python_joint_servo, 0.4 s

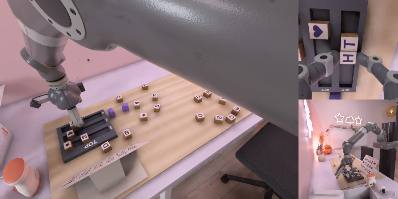R joints -25 67 -18 58 1 65 -4, 763 196 51, 4 0 -100, 99 -11 4, 24, tips 0 -25 176, 30 108 169, 0 22 178, -30 108 170. Torso joints 764. Base. Camera 244 214 510, 61 -44 -66, -62 -78 -5
arm.servo_j([-0.430, 1.172, -0.316, 1.007, 0.026, 1.135, -0.076])
arm.gripper.move(0.024)
arm.move_thumb(0.000, -0.025, 0.176)
arm.move_index(0.030, 0.108, 0.169)
arm.move_middle(0.000, 0.022, 0.178)
arm.move_ring(-0.030, 0.108, 0.170)
torso.move(0.764)
base.move(0.000, 0.000, 0.000)

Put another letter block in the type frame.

arm.servo_j([-0.449, 1.196, -0.319, 0.957, 0.016, 1.164, -0.053])
arm.gripper.move(0.009)
arm.move_thumb(0.000, -0.022, 0.174)
arm.move_index(0.030, 0.108, 0.170)
arm.move_middle(0.000, 0.015, 0.176)
arm.move_ring(-0.030, 0.109, 0.169)
base.move(0.000, 0.000, 0.001)
